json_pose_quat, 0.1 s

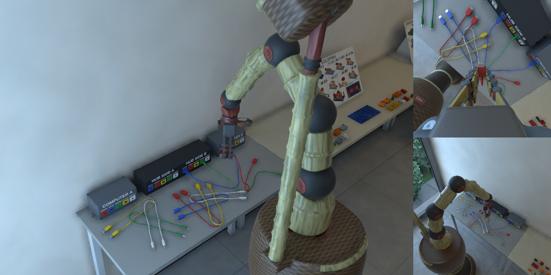R 540 -48 228, 0 -1 -100, 82 -57 1, 19. Base. Camera -592 879 1423, 65 -46 -61, -57 -82 3
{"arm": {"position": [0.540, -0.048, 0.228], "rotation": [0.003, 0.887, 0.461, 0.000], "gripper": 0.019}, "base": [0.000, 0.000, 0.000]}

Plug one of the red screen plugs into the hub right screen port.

{"arm": {"position": [0.550, -0.035, 0.212], "rotation": [0.003, 0.924, 0.382, 0.004], "gripper": 0.009}}
